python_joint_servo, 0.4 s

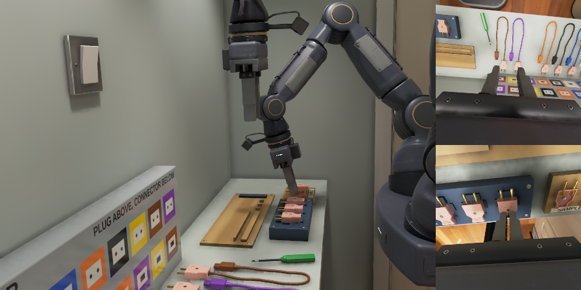R joints -7 37 9 107 -26 60 35, 383 -129 78, -25 -3 -97, 1 -100 3, 4. L joints -15 7 -9 87 -19 88 7, 413 269 326, -1 0 -100, 0 100 0, 30. Torso joints 514. Base. Camera 269 1054 417, 25 -95 -18, -97 -25 -5
right.servo_j([-0.121, 0.650, 0.154, 1.862, -0.446, 1.046, 0.607])
right.gripper.move(0.004)
left.servo_j([-0.259, 0.130, -0.164, 1.524, -0.324, 1.531, 0.116])
left.gripper.move(0.030)
torso.move(0.514)
base.move(0.000, 0.000, 0.000)

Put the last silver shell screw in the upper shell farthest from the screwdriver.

right.servo_j([-0.119, 0.659, 0.154, 1.854, -0.442, 1.051, 0.603])
right.gripper.move(0.000)
